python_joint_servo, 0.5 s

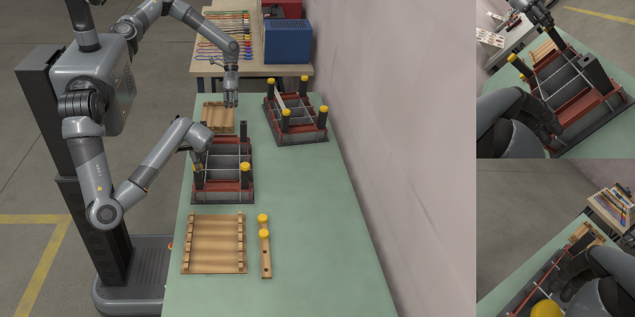R joints 5 38 -29 136 65 -86 -42, 350 -70 178, 1 1 -100, -16 99 0, 48, tips 17 14 124, 26 79 125, 6 78 125, -13 41 60. L joints 80 91 -106 99 146 -54 -97, 462 358 177, 1 -1 -100, -1 100 -1, 44, tips 17 -16 124, 26 -77 124, 6 -77 125, -15 -77 121. Torso joints 788. Base. Camera 489 -1073 1044, 1 76 -64, 100 -2 -1
right.servo_j([0.088, 0.671, -0.506, 2.379, 1.143, -1.510, -0.732])
right.gripper.move(0.048)
right.move_thumb(0.017, 0.014, 0.124)
right.move_index(0.026, 0.079, 0.125)
right.move_middle(0.006, 0.078, 0.125)
right.move_ring(-0.013, 0.041, 0.060)
left.servo_j([1.399, 1.583, -1.852, 1.728, 2.542, -0.936, -1.686])
left.gripper.move(0.044)
left.move_thumb(0.017, -0.016, 0.124)
left.move_index(0.026, -0.077, 0.124)
left.move_middle(0.006, -0.077, 0.125)
left.move_ring(-0.015, -0.077, 0.121)
torso.move(0.788)
base.move(0.000, 0.000, 0.000)

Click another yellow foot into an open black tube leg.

right.servo_j([0.098, 0.695, -0.343, 2.343, 1.181, -1.507, -0.632])
right.gripper.move(0.059)
right.move_thumb(0.017, 0.009, 0.124)
right.move_index(0.027, 0.085, 0.125)
right.move_middle(0.006, 0.084, 0.124)
right.move_ring(-0.013, 0.040, 0.066)
left.move_middle(0.006, -0.078, 0.125)
